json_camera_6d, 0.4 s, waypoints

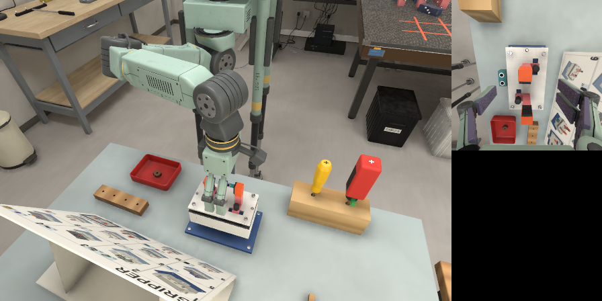R -4 88 598, 2 72 70, -31 66 -68, 106. Base. Camera 631, -2 -72 -70
{"arm": {"position": [-0.004, 0.088, 0.598], "rotation": [0.949, 0.207, -0.238, -0.315, 0.665, -0.678], "gripper": 0.106}, "base": [0.000, 0.000, 0.000]}

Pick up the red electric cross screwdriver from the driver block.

{"arm": {"position": [0.053, 0.045, 0.556], "rotation": [0.949, 0.207, -0.238, -0.315, 0.665, -0.678], "gripper": 0.075}, "base": [0.000, 0.000, 0.000]}
